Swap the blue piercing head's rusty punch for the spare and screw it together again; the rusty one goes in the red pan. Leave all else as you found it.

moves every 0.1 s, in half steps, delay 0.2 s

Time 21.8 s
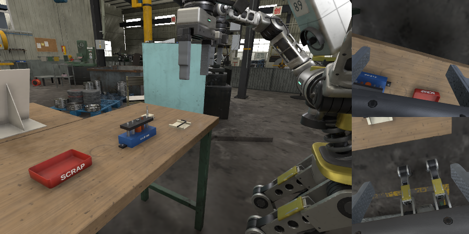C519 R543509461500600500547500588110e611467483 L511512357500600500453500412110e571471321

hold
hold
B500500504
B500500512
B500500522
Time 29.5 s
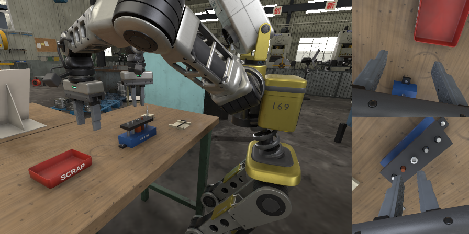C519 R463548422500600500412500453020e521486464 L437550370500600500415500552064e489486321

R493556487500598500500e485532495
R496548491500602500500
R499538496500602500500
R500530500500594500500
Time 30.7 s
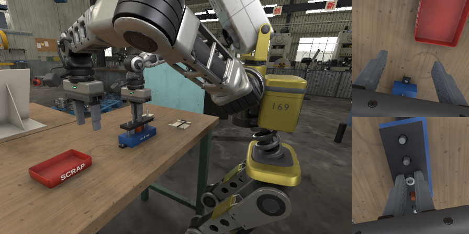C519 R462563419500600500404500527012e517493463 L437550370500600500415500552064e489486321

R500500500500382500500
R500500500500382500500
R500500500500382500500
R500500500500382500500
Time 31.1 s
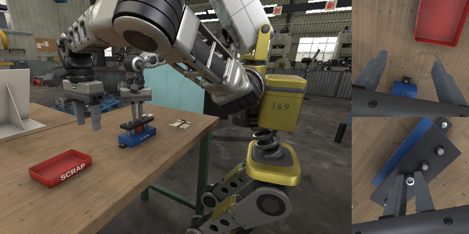C519 R462563419500600500418500442012e516497466 L437550370500600500415500552064e489486321

R500500500500382500500
R500500500500382500500
R500500500500382500500
R500500500500382500500
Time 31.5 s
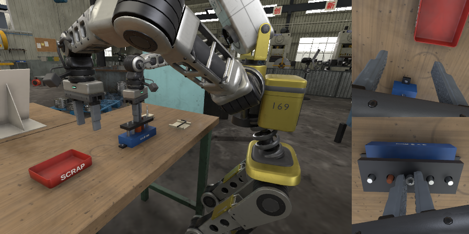C519 R462563419500600501493500400012e515500468 L437550370500600500415500552064e489486321

R500500500500382500500
R500500500500382498500
R500500500500382498500
R500500500500382500500
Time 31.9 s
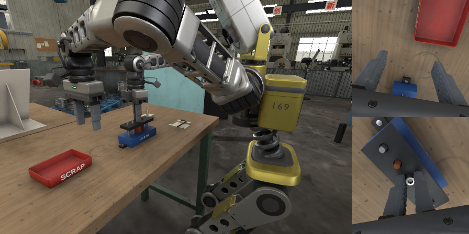C519 R462563419500600500573500432012e514504469 L437550370500600500415500552064e489486321

R500500500500382500500
R500500500500382500500
R500500500500382500500
R500500500500382500500
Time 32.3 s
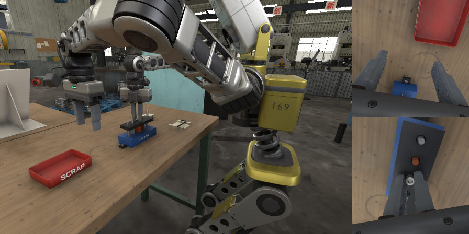C519 R462563419500600500599500513012e513506470 L437550370500600500415500552064e489486321

R500500500500382500500
R500500500500382500500
R500500500500382500500
R500500500500382500500
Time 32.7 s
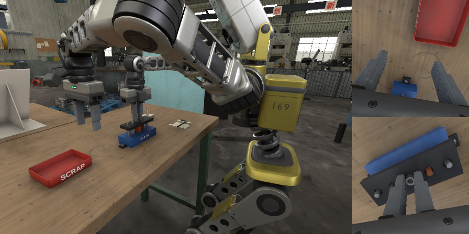C519 R462563419500600500552500585012e513508470 L437550370500600500415500552064e489486321

R500500500500382500500
R500500500500398500510
R498500500500480500508
R500500500500568500500
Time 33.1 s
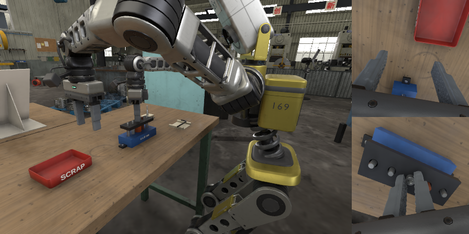C519 R462563419500600500472500596013e513510471 L437550370500600500415500552064e489486321

R500500500500610500500e501486496
R500500500500618500500
R500500500500618500500
R500500500500618500500
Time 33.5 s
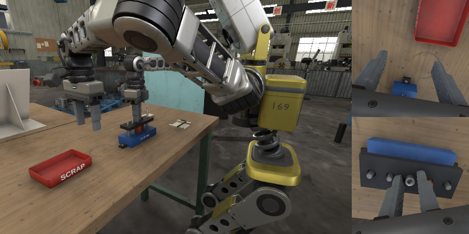C519 R461563420500600500537500593020e513508470 L437550370500600500415500552064e489486321

R500500500500618500500
R500500500500618500500
R500500500498618500500
R500500500498618500500
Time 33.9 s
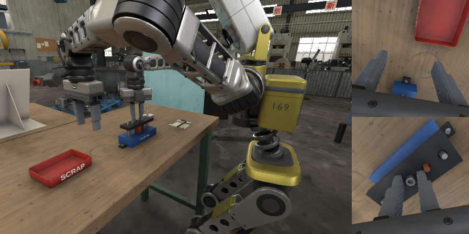C519 R461563420500600500595500530020e513506470 L437550370500600500415500552064e489486321

R500500500500618500500
R500500498500618500500
R500500500500618500500
R500500502500618500500e503482493
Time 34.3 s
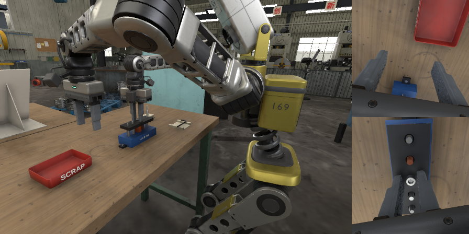C519 R461563419500600500584500445020e514505469 L437550370500600500415500552064e489486321

R500498500500618500500
R500500500500618500500
R500500500500618500500
R500500500500618500500
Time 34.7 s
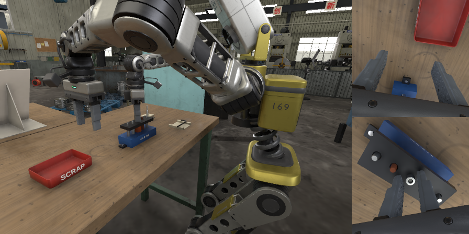C519 R461563420500600500510500401020e514501468 L437550370500600500415500552064e489486321

R500500500500618500500
R500500500500618500500
R500500500500618500500
R500500500500618500500
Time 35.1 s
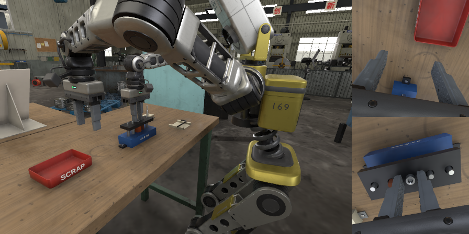C519 R461563420500600500429500429020e515499467 L437550370500600500415500552064e489486321

R500500500500618500500
R500500500500618500500
R500500500500618500500
R500500500500610500500e507482484
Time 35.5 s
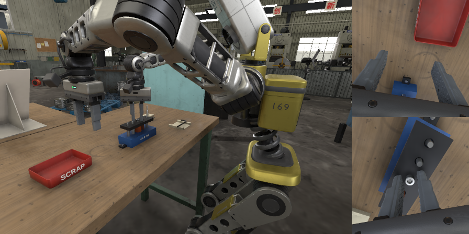C519 R461563420500600500401500510020e516496465 L437550370500600500415500552064e489486321

R500500500500568500500
R500498500500524500500
hold
hold
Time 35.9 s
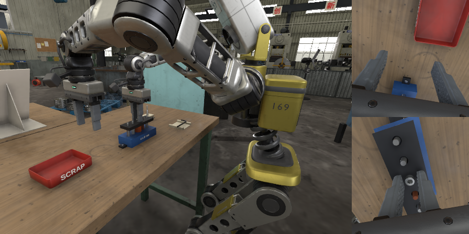C519 R461563420500600500419500559020e517493463 L437550370500600500415500552064e489486321

R500500500500450500480
R500500500500400500500
R500500500500382500500
R500500500500382500500
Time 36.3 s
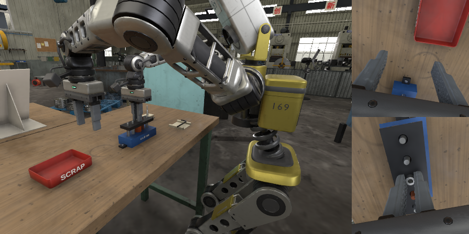C519 R462562419500600500404500526012e517494464 L437550370500600500415500552064e489486321

R500500500500382500500
R500502500500382500500
R500502500500382500500
R500502500500382500500
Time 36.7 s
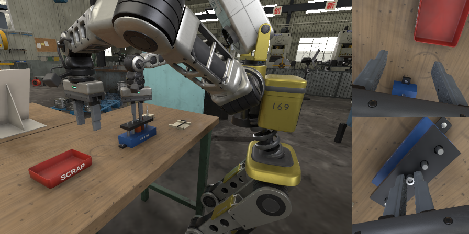C519 R462562419500600500419500442012e515498466 L437550370500600500415500552064e489486321

R498502500500380500500
R498502500500380500500
R498500500500382500500
R500500500500382500500
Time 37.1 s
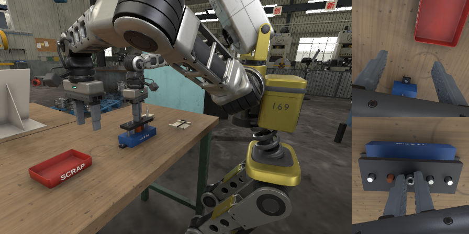C519 R462562419500600500495500400012e514501468 L437550370500600500415500552064e489486321

R500500500500382500500
R500500500500382500500
R498500500500382500500
R498500500500380500500e498506500
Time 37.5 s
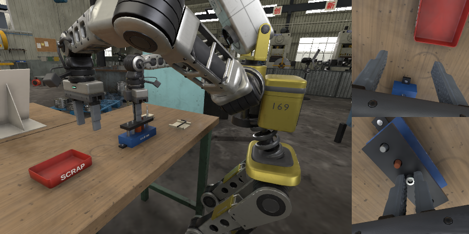C519 R462562419500600500574500433012e514504469 L437550370500600500415500552064e489486321

R500500500500380500500
R500500500500382500500
R500500500500382500500
R500502500500382500500
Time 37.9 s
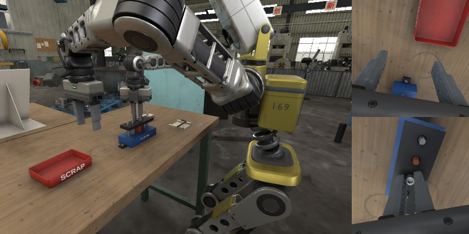C519 R462562419500600500599500515012e513506470 L437550370500600500415500552064e489486321

R500502500500382500500
R500502500500380500500
R500502500500380500500
R500502500500382500500
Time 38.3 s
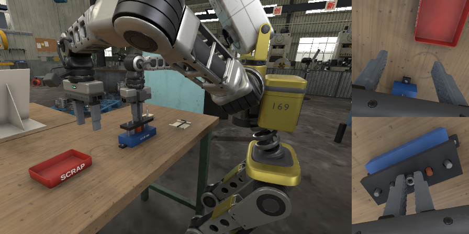C519 R462562419500600500550500586012e513508470 L437550370500600500415500552064e489486321

R500502500500382500500
R500502500500398500510
R500502500500480500508
R500500500500568500500
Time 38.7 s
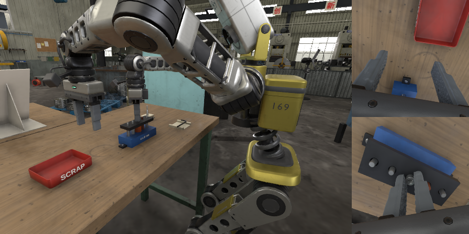C519 R462562419500600500469500595016e513510471 L437550370500600500415500552064e489486321

R500498500500608500500
R500500500500616500500
R500500500500618500500e501486496
R500500500500620500500
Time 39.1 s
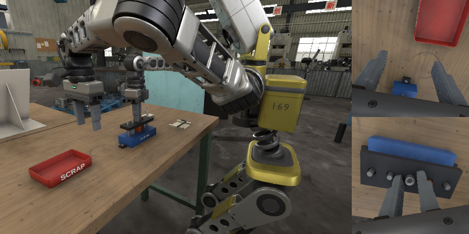C519 R462562420500600500534500594020e513509470 L437550370500600500415500552064e489486321

R500500500500618500500
R500500498500618500500
R500500500500618500500
R500500500498618500500
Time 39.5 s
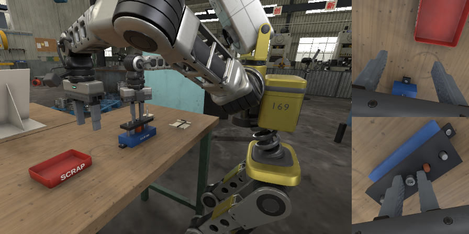C519 R461562419500600501594500533020e513506470 L437550370500600500415500552064e489486321

R500500500498618500500
R500500500500618500500
R500500500500618500500
R500500500500618500500e505482495
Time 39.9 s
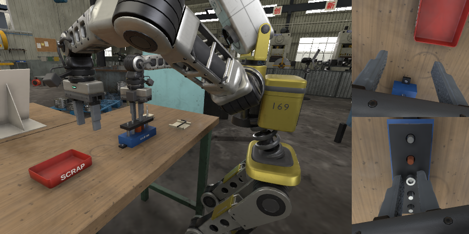C519 R462562419500600500585500448020e514505469 L437550370500600500415500552064e489486321

R500500500500618500500
R500500500500618500500
R500500500500618500500
R500500500500618500500
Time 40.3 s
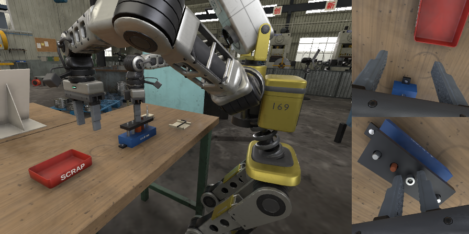C519 R461562419500600500513500401020e514501468 L437550370500600500415500552064e489486321

R500500500500618500500
R500498500500618500500
R500500500500618500500
R500500500500618500500
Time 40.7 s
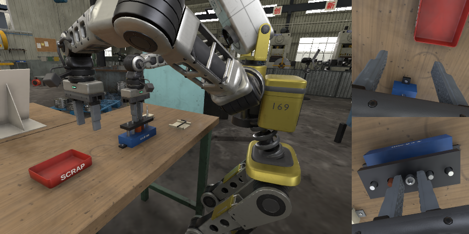C519 R462562420500600500432500427020e515499467 L437550370500600500415500552064e489486321

R500500500500618500500
R500500500500618500500
R500500500500618500500
R500500500500608500500
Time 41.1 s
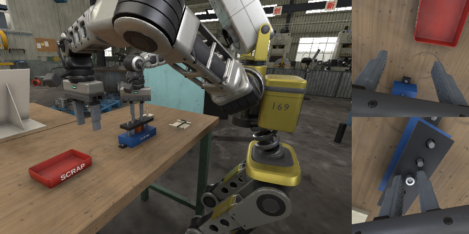C519 R461562419500600500400500507020e516496465 L437550370500600500415500552064e489486321

R500500500500568500500
R500500500
R500500500500504500500
hold
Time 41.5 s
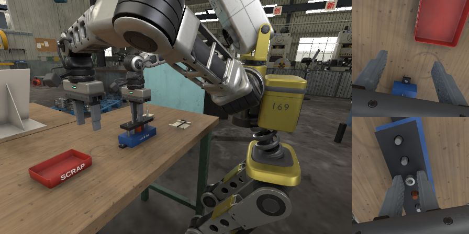C519 R461562420500600500417500556020e517494463 L437550370500600500415500552064e489486321

hold
R500498500500450500480
R500498500500400500500
R500500500500382500500e496510509
R500500502500382500500
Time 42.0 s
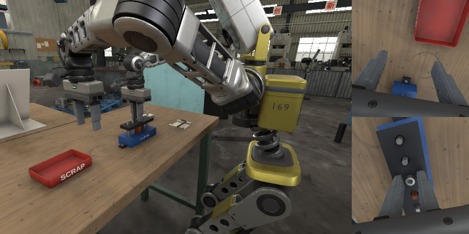C519 R462562419500600500406500534012e516495465 L437550370500600500415500552064e489486321

R500500502500382500500
R498500502500382500500
R498500500500382500500
R498500500500382500500
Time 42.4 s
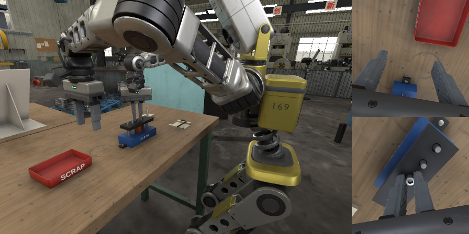C519 R462562419500600500414500448012e515498467 L437550370500600500415500552064e489486321

R498500500500382500500
R498500500500382500500
R498500500500382500500
R498500500500382500500
